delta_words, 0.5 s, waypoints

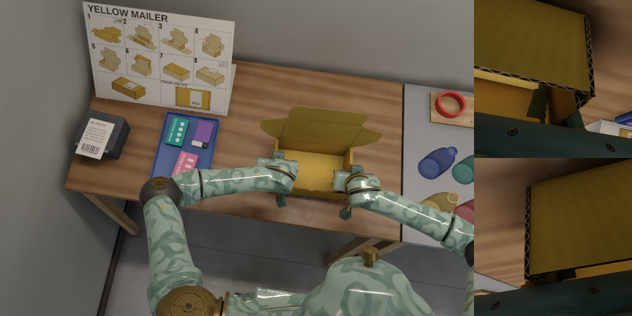R 330 1155 397, 5 84 54, -99 -1 11, 9. L 121 1145 428, 4 86 50, -100 -1 10, 15. Base. Camera 1179, 1 93 36, 100 -1 0

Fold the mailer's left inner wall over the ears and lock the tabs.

R right 1 down 8 tipaway 1 tipright 1 close 2 L left 2 up 2 away 4 tipaway 4 tipright 1 close 9 B500500501
